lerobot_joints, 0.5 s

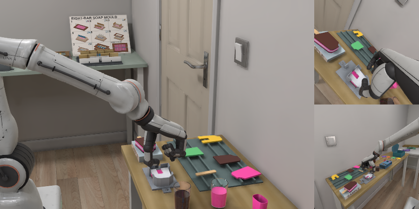R joints 8 -13 129 18 36 -54, 527 5 932, 3 -3 -100, 96 29 1, 23, tips 24 35 155, 24 96 156, 9 61 105, -14 57 94, -30 55 84. Torso joints 395. Base. Camera 247 -1126 1538, 21 92 -33, 98 -22 0
{"j1.pos": 7.8, "j2.pos": -13.2, "j3.pos": 129.5, "j4.pos": 17.6, "j5.pos": 35.6, "j6.pos": -53.8, "grip.pos": 17, "thumb_x.pos": 23.8, "thumb_y.pos": 34.6, "thumb_z.pos": 154.8, "index_x.pos": 24.3, "index_y.pos": 95.8, "index_z.pos": 156.4, "middle_x.pos": 8.9, "middle_y.pos": 61.4, "middle_z.pos": 105.2, "ring_x.pos": -14.0, "ring_y.pos": 57.1, "ring_z.pos": 94.0, "little_x.pos": -30.2, "little_y.pos": 55.2, "little_z.pos": 84.5, "t1.pos": 394.8, "forward.pos": 0.0, "left.pos": 0.0, "turn_left.pos": 0.0}

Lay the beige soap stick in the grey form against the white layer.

{"j1.pos": 13.2, "j2.pos": -2.4, "j3.pos": 118.9, "j4.pos": 28.7, "j5.pos": 50.9, "j6.pos": -92.0, "grip.pos": 9, "thumb_x.pos": 24.3, "thumb_y.pos": 41.5, "thumb_z.pos": 154.9, "index_x.pos": 25.4, "index_y.pos": 86.5, "index_z.pos": 156.5, "middle_x.pos": 9.0, "middle_y.pos": 61.4, "middle_z.pos": 105.3, "ring_x.pos": -14.1, "ring_y.pos": 57.3, "ring_z.pos": 93.8, "little_x.pos": -30.2, "little_y.pos": 55.6, "little_z.pos": 84.2, "t1.pos": 394.8, "forward.pos": 0.0, "left.pos": 0.0, "turn_left.pos": 0.0}
